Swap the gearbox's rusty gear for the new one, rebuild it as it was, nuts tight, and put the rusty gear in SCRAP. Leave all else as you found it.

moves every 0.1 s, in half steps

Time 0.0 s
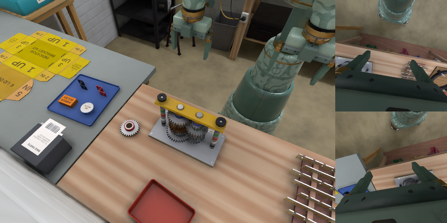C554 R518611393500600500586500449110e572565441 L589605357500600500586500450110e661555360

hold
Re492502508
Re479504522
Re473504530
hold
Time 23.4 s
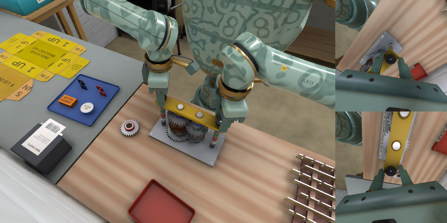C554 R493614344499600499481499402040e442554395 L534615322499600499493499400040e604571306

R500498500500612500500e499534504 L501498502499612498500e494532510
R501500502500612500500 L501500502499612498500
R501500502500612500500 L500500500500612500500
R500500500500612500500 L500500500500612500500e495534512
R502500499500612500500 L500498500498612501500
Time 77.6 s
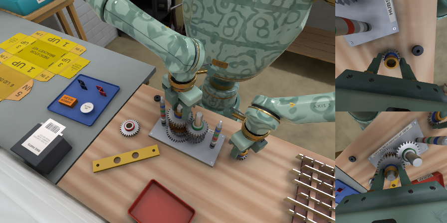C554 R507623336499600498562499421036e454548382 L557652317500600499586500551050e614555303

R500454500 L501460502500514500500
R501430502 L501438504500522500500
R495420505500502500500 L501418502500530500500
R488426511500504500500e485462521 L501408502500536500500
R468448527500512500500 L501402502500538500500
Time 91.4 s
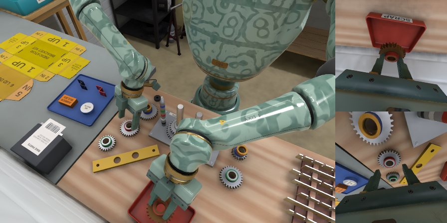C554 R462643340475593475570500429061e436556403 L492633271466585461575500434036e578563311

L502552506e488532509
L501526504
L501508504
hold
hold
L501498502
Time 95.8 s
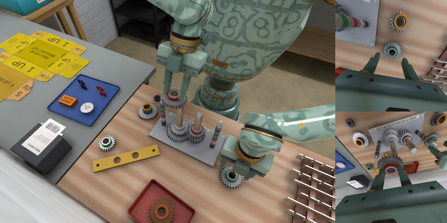C554 R504602336482593469587500451036e453529386 L545642298500600499587500451061e612558303

R522520498 L502522501
R508520500 L498512501
R502514501
R501506502
hold
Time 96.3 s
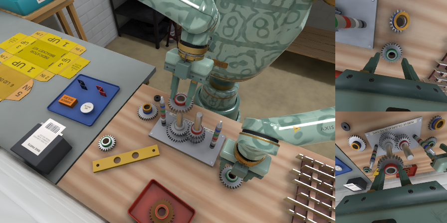C554 R507607336482593469587500451036e456532383 L545645298500600499587500451061e612560304

hold
hold
hold
R500506500 L502508501
R500516500500502500500 L504516501
R501526502 L502526499
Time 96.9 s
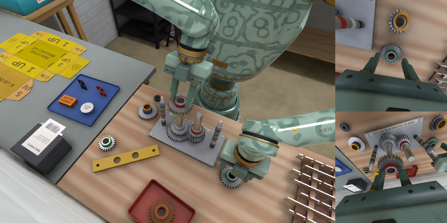C554 R507609335482593469587500450036e456533383 L546647298500600499587500451061e612561304

R501532502 L502528499
R501548502 L501524502
R501562502e503552487 L501516502
R501570502e501558489 L500508500
R501570502e504550491
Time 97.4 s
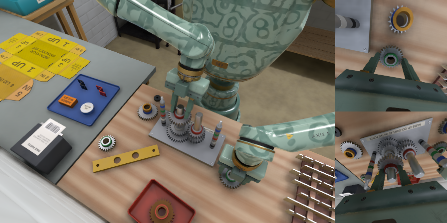C554 R507625335482594469587500450036e456543380 L546652297500600499587500451061e611565304

R500554500e506534492
R501542502e503528495
R500526500e501520498
R501518502e503514497
R501508502e505504497
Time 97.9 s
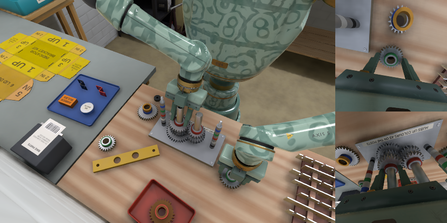C554 R507635335482593469587500450036e458551379 L546652298500600499587500451061e611565304

hold
R500498500
hold
R500500500500500500521 L500498500500500500460
L500498500500500500460
L500498500500500500460
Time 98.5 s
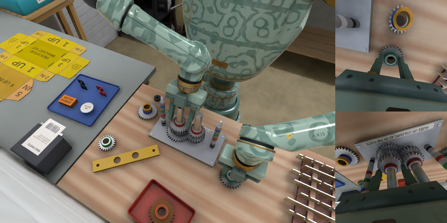C554 R507635335482593469587500450057e458551378 L546652298500600499587500451036e611565304

L501500502500500500490
L501500502500500500490
R501498502 L501498502500500500490
R501494502 L500494500
R501484502 L500484500
R501470502 L500470500
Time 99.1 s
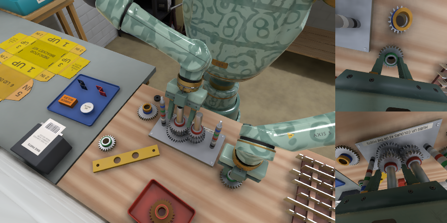C554 R507633335482593469587500450057e458550379 L546651298500600499587500451036e611564304

R501444502 L501444502
R501422502 L501418502
R501408502 L498400501
R494406502 L498392501e512432497
R477428498501502498500 L501390502
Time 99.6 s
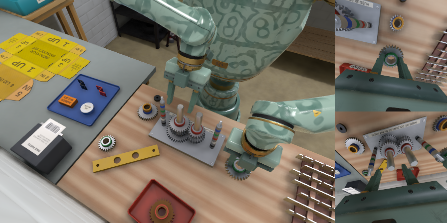C554 R506612335482593469587500450057e456536382 L546628298500600499587500451036e614552303

R455452495503506497500 L499388502
R429478490507508494500 L494394508
R408494487508510492500 L488404516
R395500486508512492500 L472428536
R393500487509512494500 L455454557
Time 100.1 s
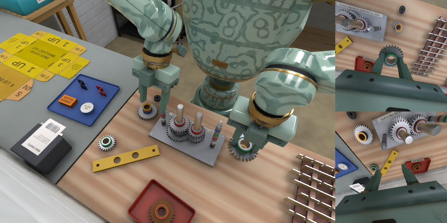C554 R485608332486596477582498443057e445534394 L542606303500600499587500451036e614538304

R393500487509510494500 L443474573
R395502486509510494500 L438486580
R395502484508512492500 L435492585
R395508486508512492500 L437494585
R401526486508514492500 L445496574
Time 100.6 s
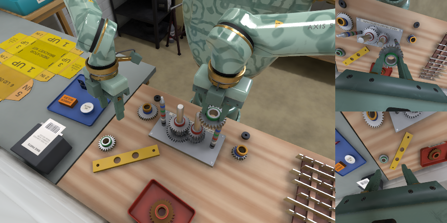C554 R457609328492599486576497435057e438537402 L526604324500600499587499451036e596532307

R412546488511514493500 L456498561
R436572492511514493500 L472508536
R461592494510514491500 L488518516
R483602498508514492500 L497522505
R496598501509510494500 L501516502
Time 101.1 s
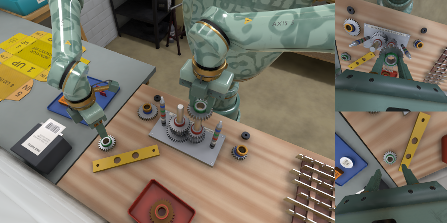C554 R444631326499600496567498426057e440550397 L520608330500600499587500451036e587533309

R502580501505506497500
R504560501
R502540501 L501496502
R502524501
R502510499
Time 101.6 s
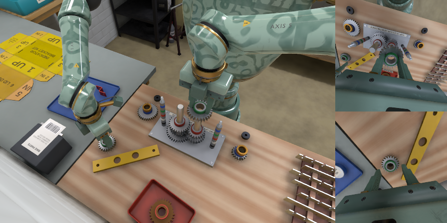C554 R444643326500600498566499425057e443560394 L520609330500600499587500451036e587534309

hold
R500500500
hold
hold
R501506502500502500500 L504506501
R499516504 L504518501
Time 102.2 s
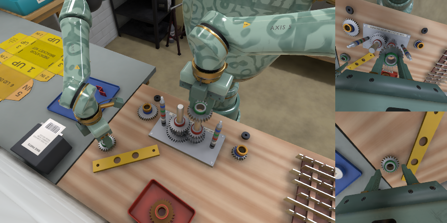C554 R444645326500600498565499424057e443560394 L521610330500600499587500451036e587534309

R499524504 L504528501
R499524502 L502536501
R499522502 L502552501
R501516502 L502564501
L502560501
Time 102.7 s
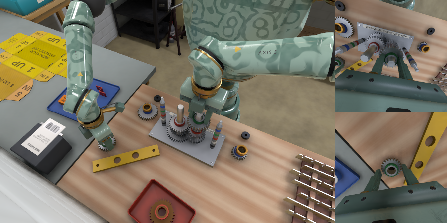C554 R444650326500600498565499424057e444564393 L521623330500600499587500451036e585542308

L502546501
L502532501
L502524501
L502512501
hold
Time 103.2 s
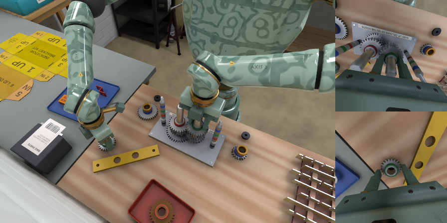C554 R444650326500600498565499424057e444564393 L521630330500600499587500451036e584548308

hold
R500500500500500500460 L502502501500500500521
R500500500500500500460
R502498499500500500460
R502498501500500500465
hold
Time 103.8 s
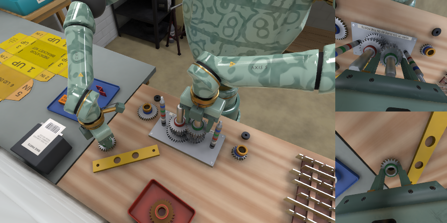C554 R444650326500600498565499424036e444564393 L521631330500600499587500451057e584548308

hold
R500498500 L500498500
R500496500 L500496500
R500488500 L500490500
R501476502500498500500 L501480502
R501454502500496500500 L501460502
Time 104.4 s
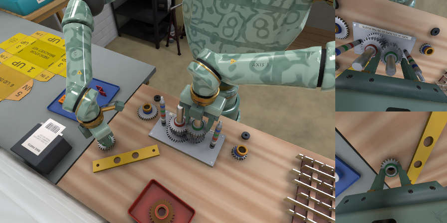C554 R444648327500600498566499425036e444563393 L521628330500600499587500451057e584547308

R501428502500494500500 L501436502
R501406502500492500500 L504422501
R501394502500490500500 L510422497
R505388503500490500500 L527438491
R511386501500488500500 L553462482502496499500
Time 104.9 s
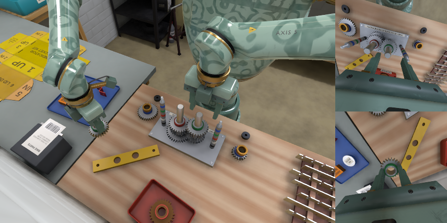C554 R444623327500600498572499430036e440549397 L525611329500600499587500451057e589535308

R526392506500488500500 L578484474502492499500
R550402508500488500500 L593496468499492498500
R575424511500486500500 L599500468499492498500
R593450515502486499500 L599500468500492500500
R605472516502488499500 L591512470500492500500
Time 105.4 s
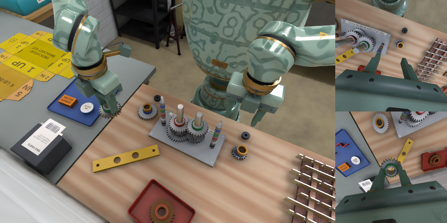C554 R461604330499600498579499439036e440536399 L548610321499600499591501458057e614533305

R611486514500490500500 L574530475501492498500
R609492515500490500500 L547556484501492498500
R610494517501490498500 L521582493499490498500e513558493
R610494517501490498500 L506596498e489564490
R610496517500490500500 L502600499500496500500
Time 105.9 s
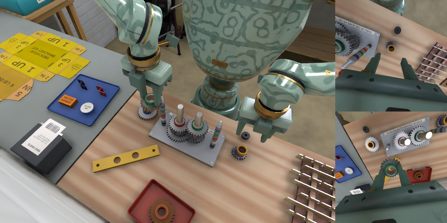C554 R490603334500600498585500447036e446533393 L557628318500600500593500464057e623545304

R603496515500490500500 L502586501
R592494513500490500500 L501564502
R567504511 L501544502498500501500
R539516506499496498500 L501530502
R515522502 L498518501
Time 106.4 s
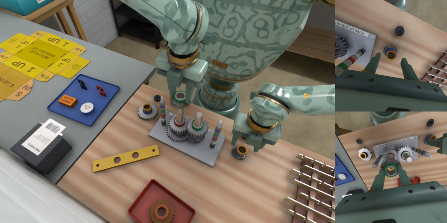C554 R507605336500600498588499452036e454534384 L557642318500600500593500464057e620555304

R504520501
R501512502
R501504502
hold
hold
R499508502 L501504502500496500500
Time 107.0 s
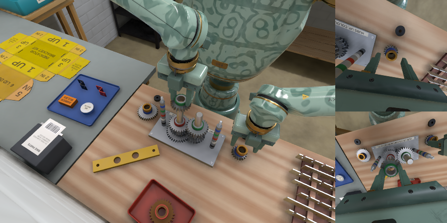C554 R507608336500600498588499452036e454536383 L557643318500600500593500464057e620555304

R499518502500502500500 L501510502500492500500
R499528502 L501520502500486500500
R500536500 L500526500500482500500
R500554500 L500530500500482500500
R501566502 L500528500500488500500
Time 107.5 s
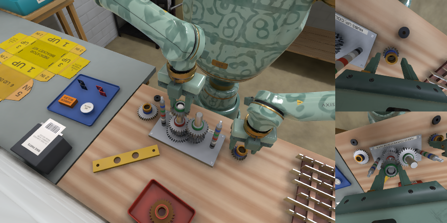C554 R507617336500600498587499451036e454541382 L557648318500600500597500476057e619559304

R501558502 L500522500
R501544502 L501516502
R499530502 L501508502
R499522502
R499512502
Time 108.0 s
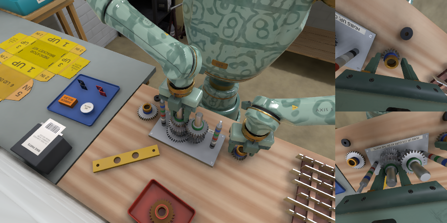C554 R507629336500600498587499451036e455548381 L557652318500600500598500478057e618561304

hold
hold
R499500502501500502521 L501500502500498500460
L501500502500498500460
R500500500500500500500 L500498500500500500460
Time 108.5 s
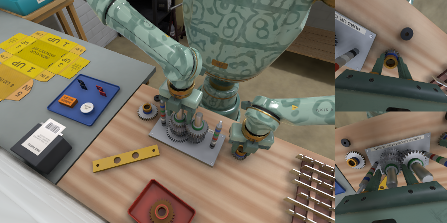C554 R507629336499600498587500451057e455549380 L557652318500600500598500479035e618561304

L500498500500500500490
L500498500500500500490
R501498502 L501496502498500501490
R501494502 L501494502
R501484502 L500482500500500500500
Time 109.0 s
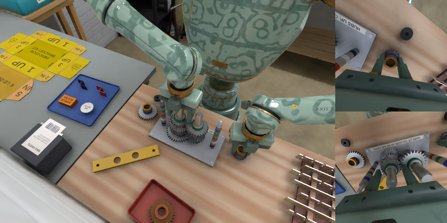C554 R507629336500600498587499451057e455548380 L557652318500600500598500479035e618561304

R501468502 L500466500
R501442502 L501438502500498500500
R499420502 L501412502500496500500
R494418508500502500500 L501394502500496500500
R486432516500506500500e483466523 L499386502500496500500
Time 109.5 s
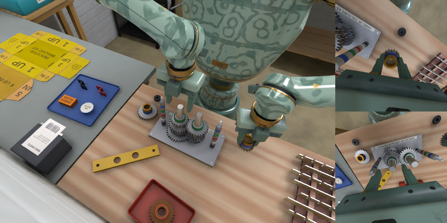C554 R506612337500600498587499450057e454539383 L557632318500600500598500481035e622550304

R465458532500518500500 L498384501
R444482548502530499500 L496386501502496499500
R431496559502536499500 L486398508
R425498563501538502500 L468416512500496500500
R424500565501540502500 L438446522499496498500
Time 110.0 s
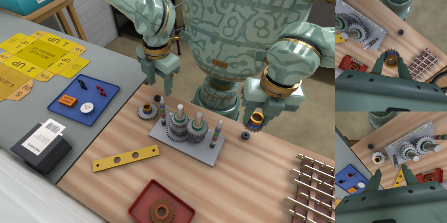C554 R490608350499600498569499428057e441536398 L552607319500600500599500485035e623533306

R428504564502540499500 L411470531499496498500
R439518551502538499500 L394486538500496500500
R454534539501536502500 L394492538501496502500
R475558523501536502500 L404496535501496502500
R490580511500536500500 L419498529
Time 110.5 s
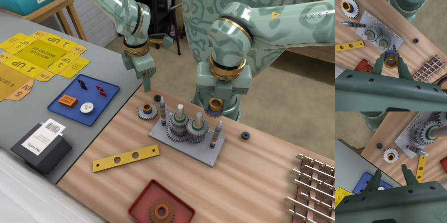C554 R478618360499600498541499409057e432541414 L527604328501600500599499488035e595528308

R497596503500528500500 L443508521499498502500
R500598500501516502500 L470520510
R502584499 L490524503
R502562499500502500500 L500518500
R500540500 L502508501
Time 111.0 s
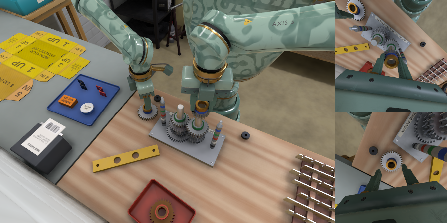C554 R477639360499600499530500405057e433555410 L521609330500600500599500488035e587531309

R501526502
R501514502 L501498502
hold
hold
hold
R500502500500496500500 L501506502
